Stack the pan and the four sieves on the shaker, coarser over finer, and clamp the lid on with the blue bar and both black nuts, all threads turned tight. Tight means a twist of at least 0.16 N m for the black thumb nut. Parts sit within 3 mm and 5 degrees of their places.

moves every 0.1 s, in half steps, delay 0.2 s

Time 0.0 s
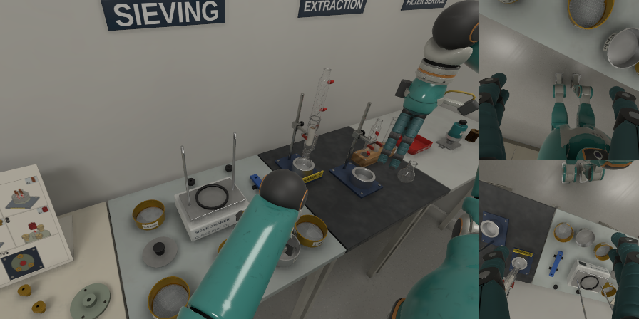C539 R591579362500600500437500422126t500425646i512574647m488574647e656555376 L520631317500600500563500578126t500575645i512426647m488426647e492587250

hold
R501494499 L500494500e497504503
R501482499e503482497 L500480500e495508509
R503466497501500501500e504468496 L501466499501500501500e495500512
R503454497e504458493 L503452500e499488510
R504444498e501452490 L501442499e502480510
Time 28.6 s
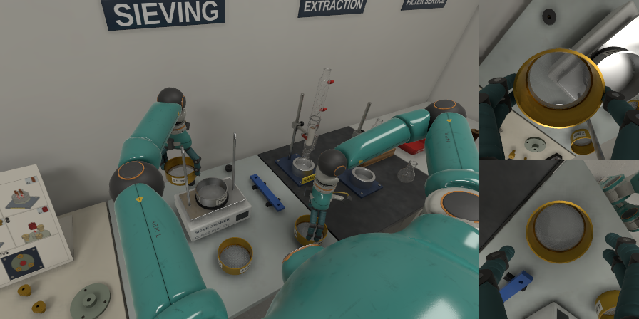C539 R566664376500600500483500401116t500433646i512566647m488566647e634579391 L461637406500600499596500472097t500558646i512444647m488444647e460586332

L568500445
L542500447
L526498459
L513500477
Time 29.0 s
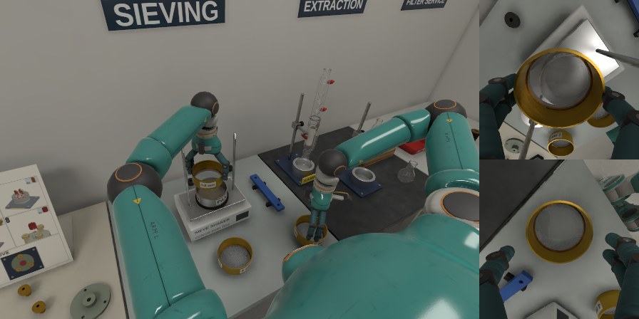C539 R566664376500600500483500401116t500433646i512566647m488566647e634579391 L481637399499600500596501472097t500558646i512444647m488444647e456586329

hold
hold
hold
R504504498 L493502510
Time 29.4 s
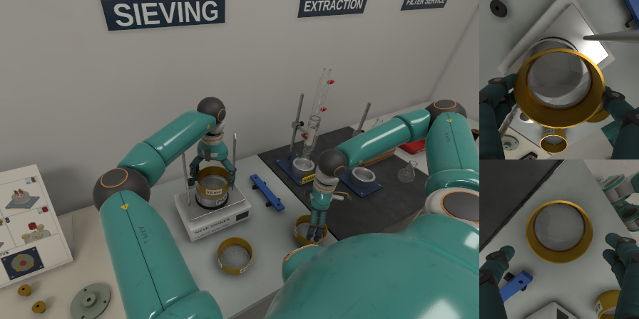C539 R566664376500600500483500401116t500433646i512566647m488566647e634579391 L485637393499600500596501472097t500558646i512444647m488444647e452587327

R507510498 L487504518
R507518498 L488506516
R504526498e497506503 L495506509
R504536498 L497508503
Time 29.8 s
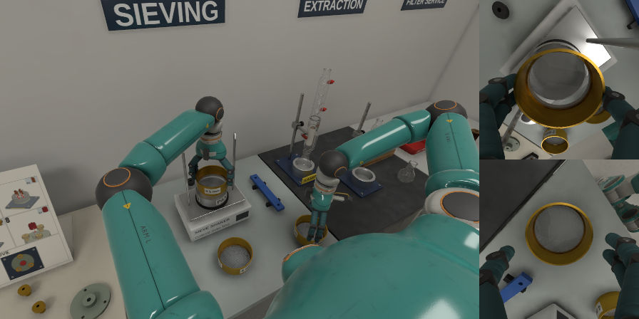C539 R566665375500600500483500401116t500433646i512566647m488566647e634579391 L484638395500600500596500472097t500558646i512444647m488444647e453587328

R500542500 L500510500
R500538500 L500512500
R500524500 L500510500
R500512500 L500508500
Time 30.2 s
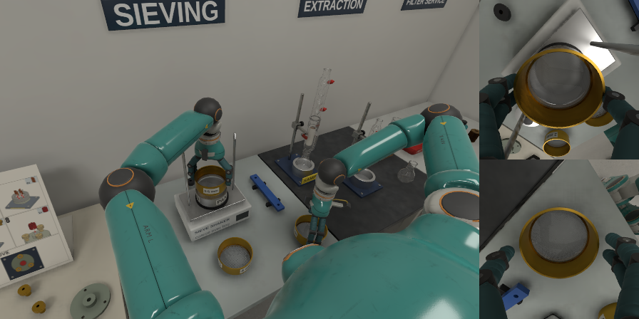C539 R567672375500600500483500401116t500433646i512566647m488566647e633582392 L483640396500600500596500472097t500558646i512444647m488444647e454588328

L500510500
L500510500
L500510497
L501508499
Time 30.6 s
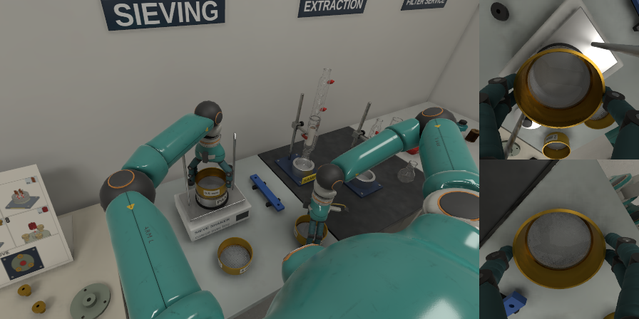C539 R567676375500600500483500401116t500433646i512566647m488566647e632585392 L483642396500600500596500472097t500558646i512444647m488444647e454589328

L500506500
hold
hold
Rt500509500i500492500m500492500 Lt500492501i500506501m500506501
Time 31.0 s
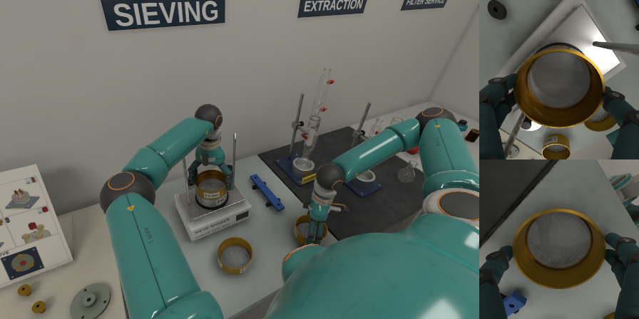C539 R567676375500600500483500401116t500433646i512566647m488566647e632585392 L483644396500600500596500472097t500558646i512444647m488444647e454590328

Rt500513500i500488500m500488500 Lt500499500i500500501m500500501
Ri500488500m500488500 Lt500502500i500499500m500499500
Rt500505500i500495500m500495500 Lt500503500i500498500m500498500
Rt500498501i500499501m500498501 Lt500504500i500497500m500497500
Rt500505502i500494501m500494501 L500494500t500507500i500492500m500492500
Rt500513502i500489501m500489501 L500470500i500493500
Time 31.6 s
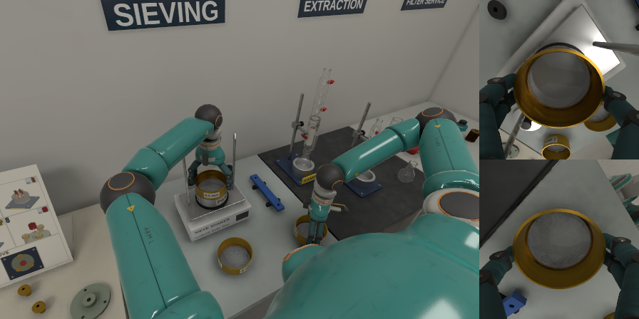C539 R567676375500600500483500401100t500441645i512557646m488557646e632585392 L483644396500600500596500472102t500561646i512442647m488442647e454590328

Rt500515502i500489501m500489501 L500438500
Rt500518500i500486500m500486500 L499406501
R500496500499500501500 L499386501
R489472501 L499380499
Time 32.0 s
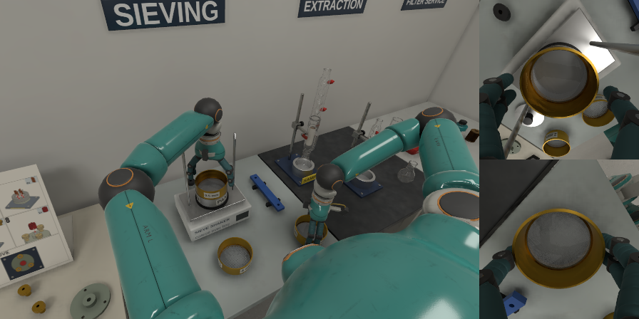C539 R567676375500600500483500401099t500440646i512556647m488556647e632585392 L483639396500600500596500472115t500567646i512435647m488435647e454586328

R473444503 L500378494
R448426504 L495380485t500499500e518416489
R422418506e440462516 L491384471e508402473
R410420505e423464517 L483398447e483410453
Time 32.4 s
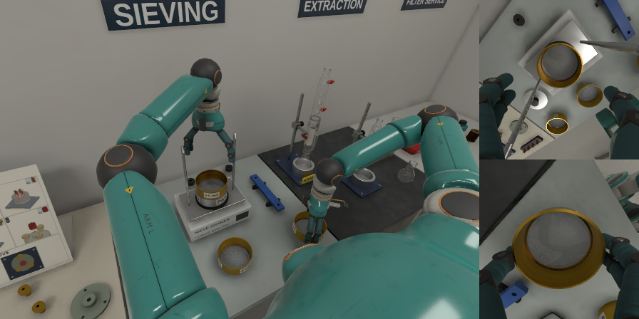C539 R565671375499600500483500401098t500441646i512556647m488555647e631582392 L483615396500600500596500471116t500568646i512434647m488434647e458573328

R405424507e417468515 L476414425e464422435
R404430505e417476512 L472438405e446436419
R401430508e415474505 L470456393e438456410
R401434506499500501500e412474499 L468478386e430480408
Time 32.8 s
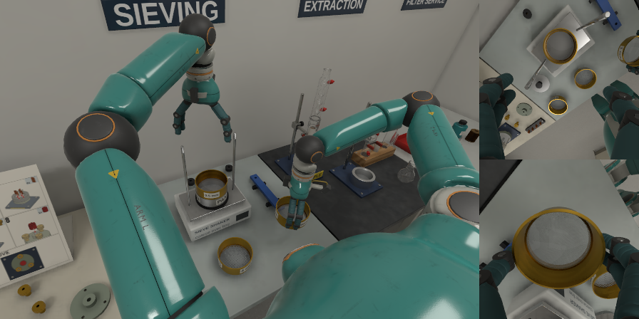C539 R546653377500600500483500401098t500441646i512556647m488556647e616574396 L480589385500600500596500471115t500567646i512434647m488434647e455553318

R400436504 L466492381e431496406
R398440500 L466500381e438502401
R395444497 L466502381
R394462496500500500500 L468516383
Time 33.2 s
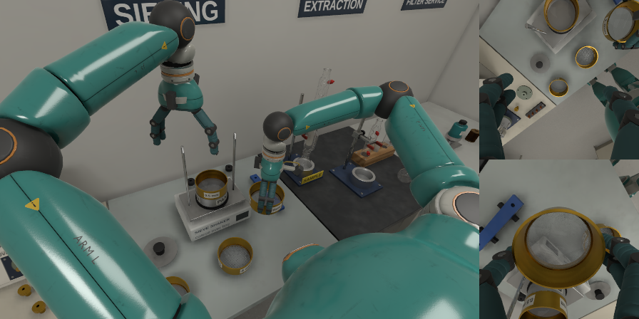C539 R524638378500600499483499401098t500441646i512556647m488556646e597569396 L473583360500600501596501471115t500567646i512434647m488434647e440547297

R396476506 L470532390
R407492541 L473558401
R422498575 L477578418
R440502586 L484598440e480534426
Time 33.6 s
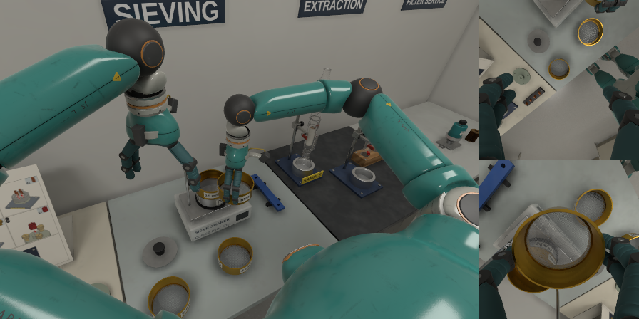C539 R501629378500600499483499401098t500441646i512556647m488556646e575567391 L466587335499600501596501471115t500567646i512434647m488434647e429550274

R455502578 L489610461499500499500e486536453
R469502561 L495618479
R478502542 L497620492499500499500
R489502525 L500622497
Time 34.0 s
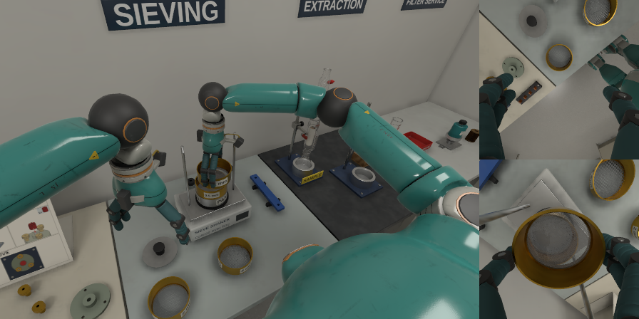C539 R487629394500600499483499401098t500441646i512556647m488556646e561572386 L463607321500600500596501471115t500567646i512434647m488434647e424559258

L501622499
L501620499e490534518
L501618499
L501604499
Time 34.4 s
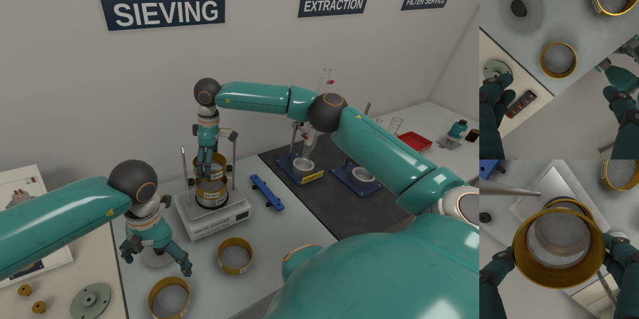C539 R483629400499600500483500401098t500441646i512556647m488556646e557573383 L462634320500600499596500472115t500567646i512434647m488434647e421567259

L501588499
L500568500
L500548500
L501524499
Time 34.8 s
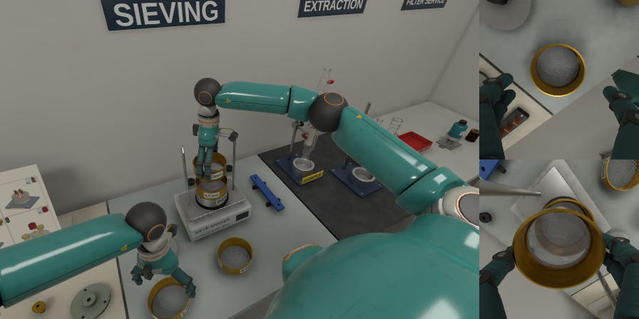C539 R483629400499600500483500401098t500441646i512556647m488556646e557573383 L462657319500600499596500472115t500567646i512434647m488434647e419576264

hold
hold
hold
hold
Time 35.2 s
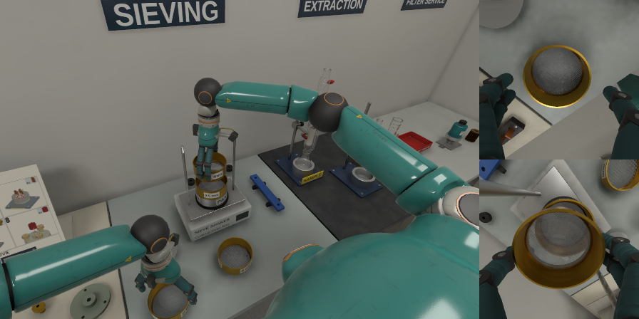C539 R483629400499600500483500401098t500441646i512556647m488556646e557573383 L462664319500600499596500472115t500567646i512434647m488434647e418580266

R504506490 L497514503501500499500
R506512481 L496528504
R506516484 L496538502
R502516491 L497538500e501512514
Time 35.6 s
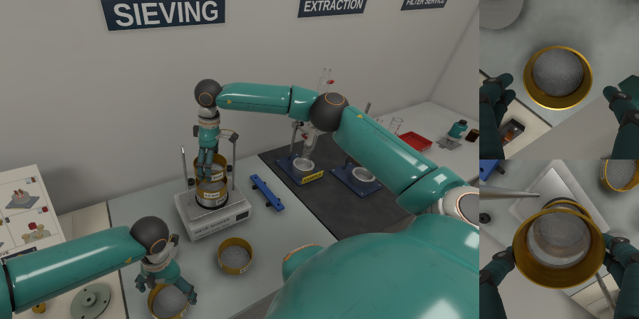C539 R484630399499600500483500401098t500441646i512556647m488556646e557573384 L462666320500600500596500472115t500567646i512434647m488434647e418580266

R500514497 L500532500e499510510
R500512500 L501522501
R500512500 L501512499
R500512500
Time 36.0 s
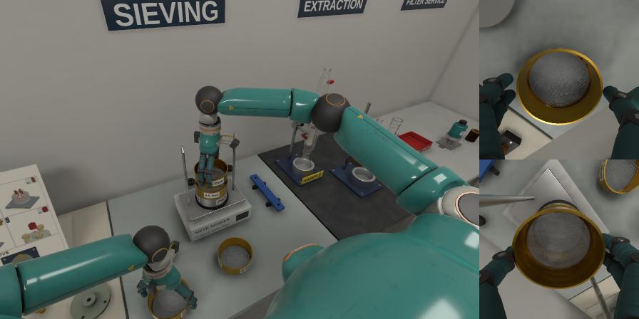C539 R484633397499600500483500401098t500441646i512556647m488556646e559574385 L462673320500600500596500472115t500567646i512434647m488434647e418583268

R499510499 L500500500
R500510497
R500508497
R500506500
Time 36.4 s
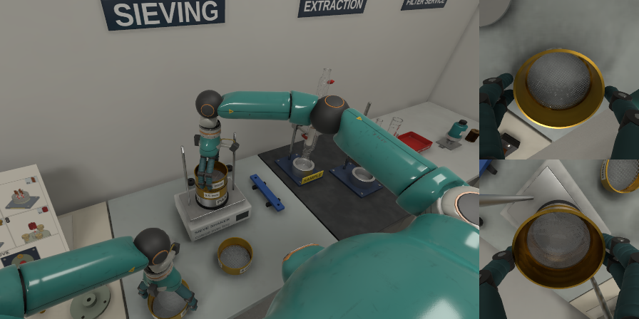C539 R484636397499600500483500401098t500441646i512556647m488556646e559576385 L462674320500600500596500472115t500567646i512434647m488434647e418584268

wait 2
Rt500512502i500490501m500490501 Lt500496500i500503500m500503500
Rt500504501i500497501m500497501 Lt500489500i500511500m500511500
Rt500499500i500501500m500501500 Lt500489500
Rt500498500i500502500m500502500 Lt500491499i500510499m500510499
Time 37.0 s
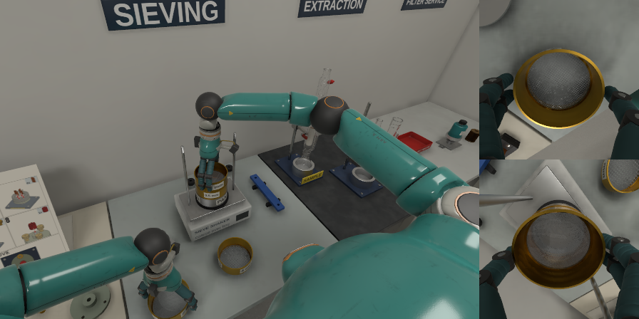C539 R484637397499600500483500401098t500440646i512556647m488556647e559576385 L462674320500600500596500472112t500565646i512436647m488436647e418584268

R500500500t500497500i500503500m500503500 Lt500504500i500499500m500499500
R500494500t500496500i500504500m500504500 Lt500499502i500502501m500503501
R500468500499500499500t500493500i500508500m500508500 Lt500491502i500507501m500507501
R500438500t500495500m500507500 Lt500482501i500515501m500515501
R500406500t500498500
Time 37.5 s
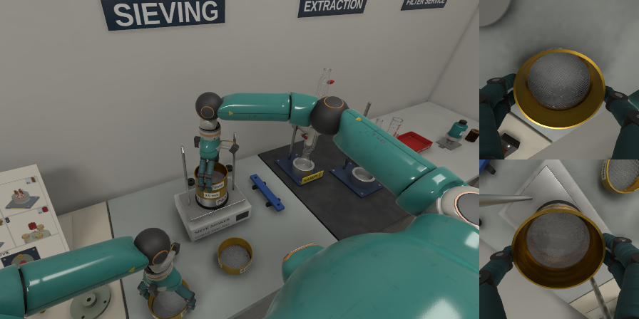C539 R484636397499600500483500401105t500437645i512559647m488559647e559576385 L462674320500600500596500472102t500561646i512442647m488442647e418584269

R501386501 L500494500i500514500m500515500
R507378495 L500468500
R516380488 L500438500
R538392475 L500408500t500483501m500513501
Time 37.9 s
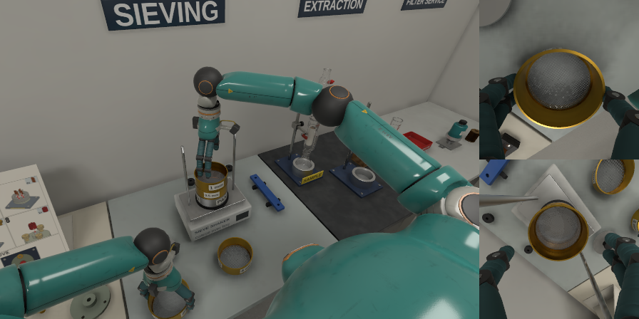C539 R485617397500600500483500401116t500433645i512565647m488566647e558567382 L462674320500600500596500472097t500559646i512444647m488444647e418584268

R559410461 L499390501
R575452449 L499388501
R582490442 L500392500e509452475
R586522440 L500390500499500501500e513456479
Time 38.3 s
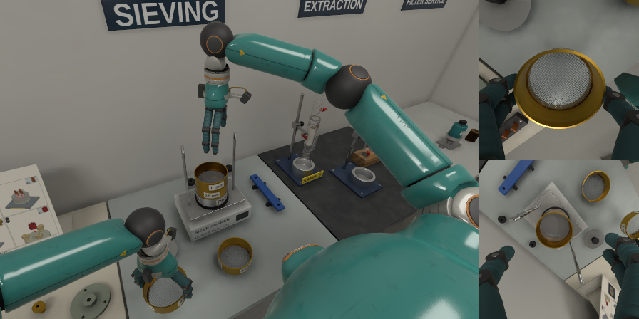C539 R492594391500600500483500401116t500433645i512566647m488566647e564555381 L461655320500600501596500472097t500559646i512444647m488445647e419575263

R587542438e589502529 L499386501e512460484
R583570443499500499500 L499384501e511468488
R571582448 L497376503e511464488
R554606460 L502384507e510468507
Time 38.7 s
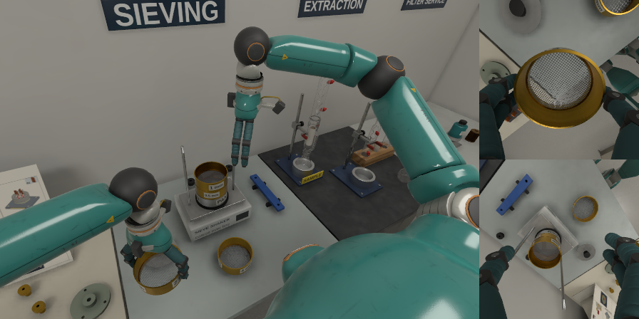C539 R511598378500600500483500401116t500433645i512566647m488566647e584553388 L462631320500600500596500472097t500559646i512444647m488445647e421566258

R538610472 L504386517e513466525
R526610483 L512402543e513468557
R512592489 L523422574e519466587
R505574494 L531448597
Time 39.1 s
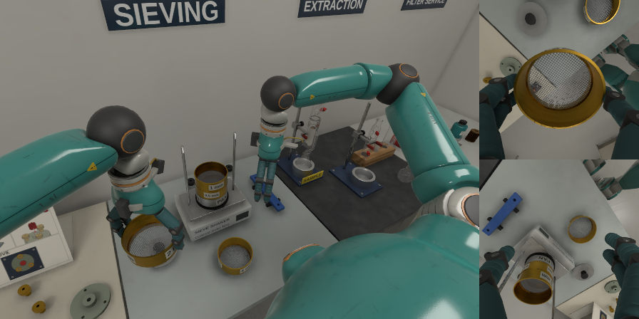C539 R524619369500600500483500401116t500433645i512566647m488566647e595559392 L462605321500600500596500471097t500559646i512444647m488445647e424558258

R503556497 L534472609
R500532500 L536482613
L536484613
L536484613
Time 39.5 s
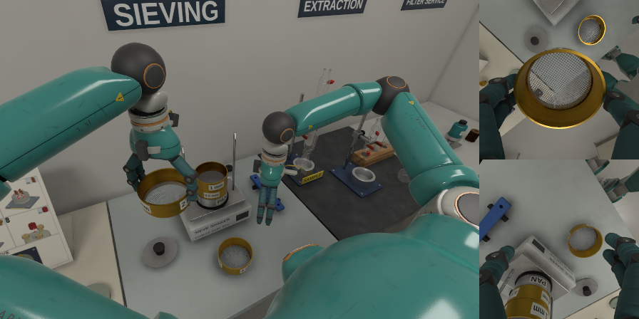C539 R526635368500600499483500401116t500433645i512566647m488566647e595567395 L468592340501600500596499471097t500559646i512444647m488445647e429553280

R500500500 L536486613e565490593
L535486614e574492591
L535486614503500503500e586496587
L533510607e584512583
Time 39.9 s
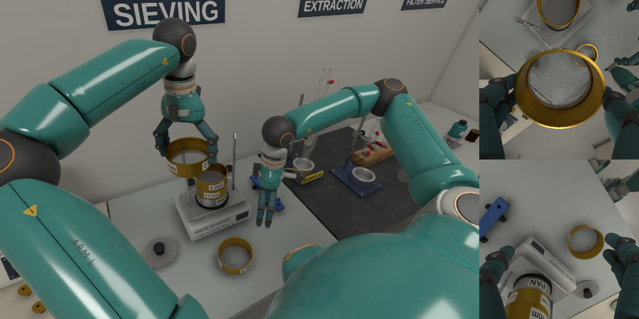C539 R526637368500600500483500401116t500433645i512566647m488566647e595568395 L476589365501600499596499471097t500559646i512444647m488445647e442551303

L529538596e573524571
L519572568
L508602534
L499606510
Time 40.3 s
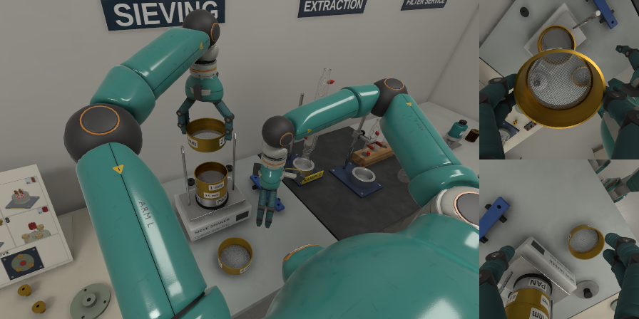C539 R526637368500600499483500401116t500433645i512566647m488566647e595568395 L484591388500600499596500471097t500559646i512444647m488445647e460553321

L499594501
L500572500501500499500
L500554500
L500530500
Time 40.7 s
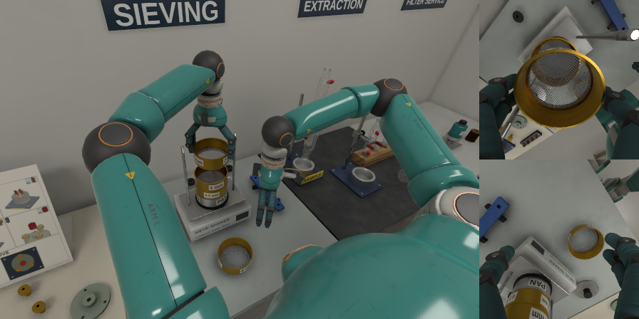C539 R525637368500600499483499401116t500433645i512566647m488566647e595568395 L485612393500600500596500472097t500559646i512444647m488445647e457563325

hold
hold
L495506509
L491512516
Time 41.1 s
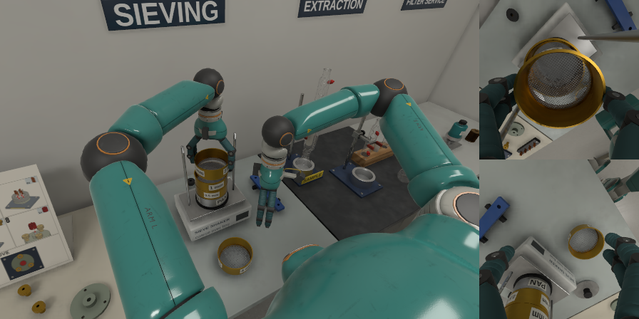C539 R526637368500600499483499401116t500433645i512566647m488566647e595568395 L485620393500600500596500472097t500559646i512444647m488445647e455567325

L492514515
L496512507
L499512501
L500512500
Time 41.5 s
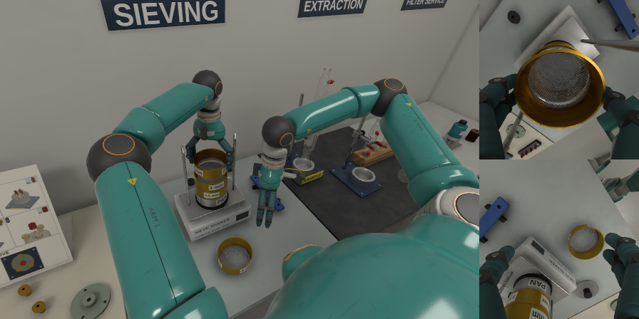C539 R526637368500600499483499401116t500433645i512566647m488566647e595568395 L483622396500600500596500471097t500559646i512444647m488445647e457568326

L501512501
L501512501
L500510500
L499508499
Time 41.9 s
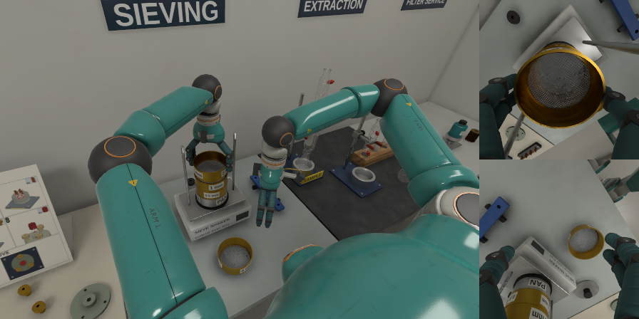C539 R526637368500600499483499401116t500433645i512566647m488566647e595568395 L483625396500600500596500472097t500559646i512444647m488445647e456570327

L499506499
L500506500
hold
L500504500
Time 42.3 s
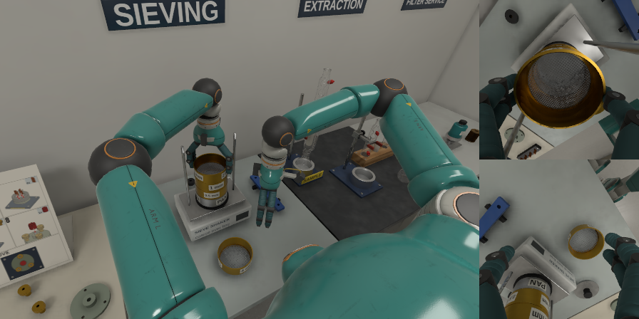C539 R526637368500600499483499401116t500433645i512566647m488566647e595568395 L483627396500600500596500472097t500559646i512444647m488445647e456571327

hold
hold
R485516489 Lt500492501i500507501m500507501
R469534478501496501500 L500502500t500501500i500501500m500500501
R457550467500494500500 Lt500502500i500499500m500499500
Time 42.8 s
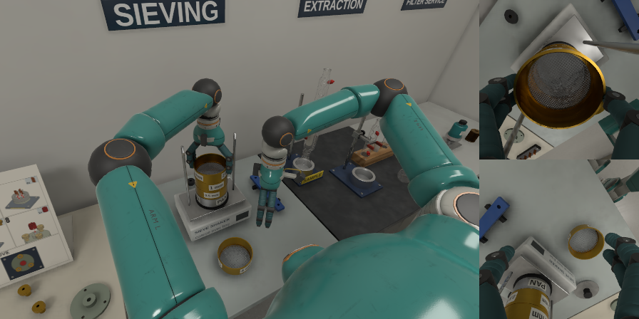C539 R526637368500600499483499401116t500433645i512566647m488566647e595568395 L483627396501600500596499472097t500559646i512444647m488444647e456571327

R448558462500494500500 Lt500503500i500497500m500497500
R444564458500494500500 Lt500503500i500496500m500496500
R445564459500494500500 L500496500t500507500i500492500m500492500
R453558463501494501500 L500472500t500505500i500493500
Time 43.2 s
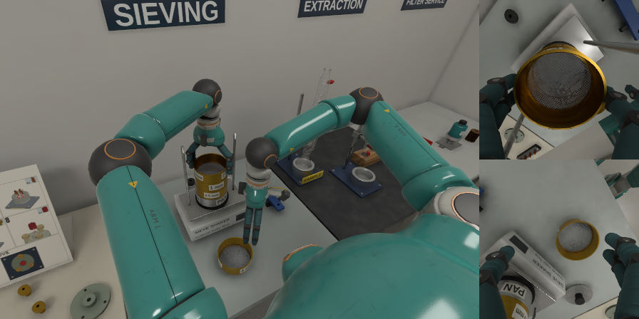C539 R515649360500600500488500401116t500433645i512566647m488566647e582574395 L483627396500600500596500472103t500562646i512442647m488442647e456571327

R462550471500494503500 L499442499
R473538479499496501500 L493414496500500503500
R484528485 L484400491
R493516493500498500500 L469398483
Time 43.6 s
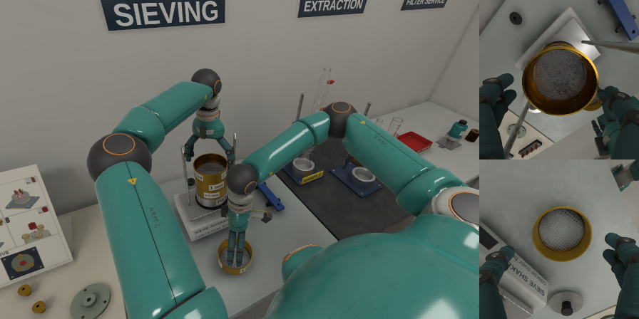C539 R506661353500600500492500400116t500433645i512566647m488566647e568582391 L483618396500600500596500472115t500568646i512435647m488435647e457568326

L452406476m500499499e493450472
L434428465e474464463
L417450455e455478457
L406484449e441494449
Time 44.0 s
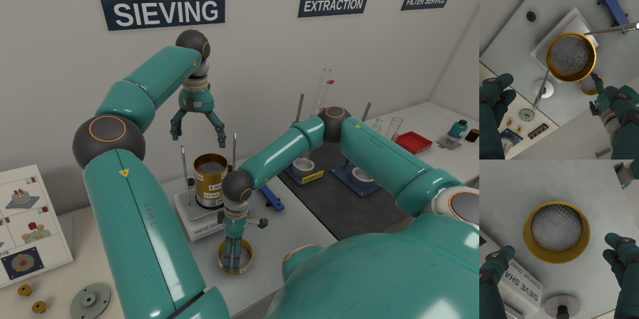C539 R504664352500600500493500400116t500433645i512566647m488566647e565585390 L475597391499600501596501471116t500568646i512434647m488435647e457558322

L404510449
L412538454
L428568460
L447590472
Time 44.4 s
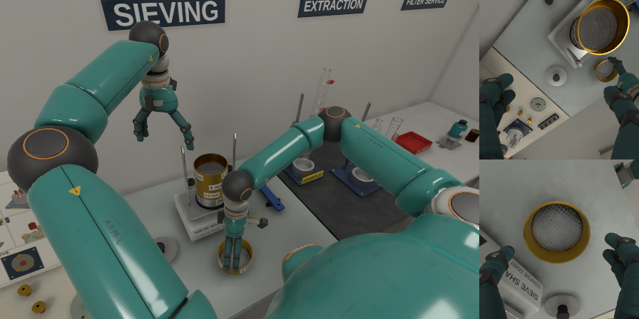C539 R504664352500600500493500400116t500433645i512566647m488566647e565585390 L455595380499600501596501471116t500568646i512434647m488434646e445556311

L465598482
L481594491
L491580495
L497562497
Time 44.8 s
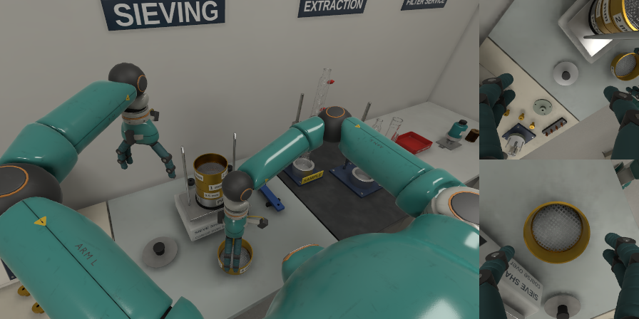C539 R504664352500600500493500400116t500433645i512566647m488566647e565585390 L444615375499600500596501471116t500568646i512434647m488434646e434564302

L500544500e496512499
L500522500
L500506500
hold
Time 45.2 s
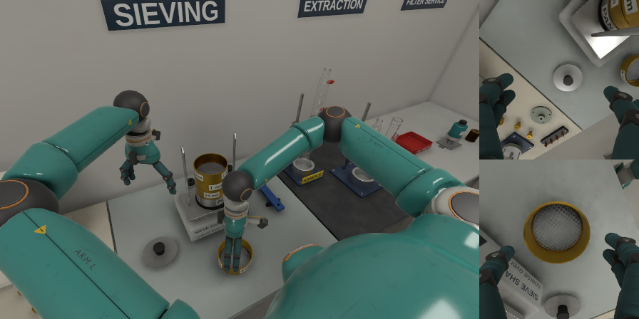C539 R504664352500600500493500400116t500433645i512566647m488566647e565585390 L444626374499600500596501472116t500568646i512434647m488434646e431570301

hold
R503516503
R507534504
R507544504e501518501
R504546501
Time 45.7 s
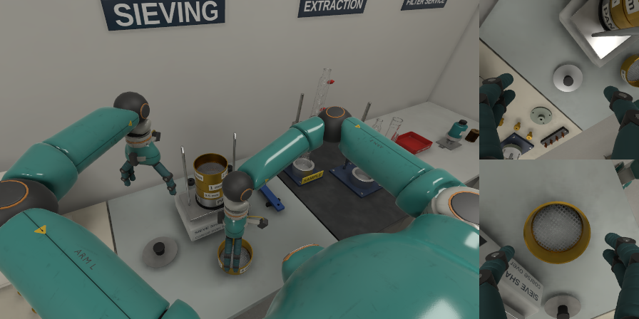C539 R504665352500600500493500400116t500433645i512566647m488566647e565586390 L444627374499600500596501472116t500568646i512434647m488434646e431570301

R501536499
R501526499
R500512500
hold
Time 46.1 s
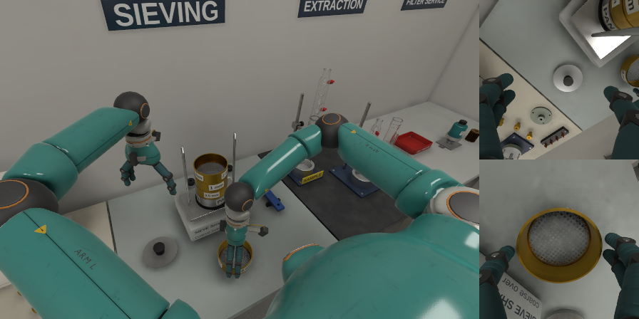C539 R506674352500600500493500400116t500433645i512566647m488566647e565590390 L444627374499600500596501472116t500568646i512434647m488434646e431570301

R499500501
hold
hold
hold
Rt500509500i500492500m500492500 L500498500500500497500t500491500i500508500m500509500
